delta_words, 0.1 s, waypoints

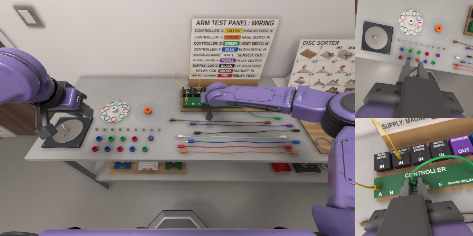R 154 533 541, 1 76 65, 100 0 -1, 21. L -291 348 296, 0 93 37, 100 0 0, 21. Head 0 52. Camera 593, 0 78 62, 100 0 0

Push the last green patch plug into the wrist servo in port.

R up 2 near 1 tipaway 0 L right 0 E497500
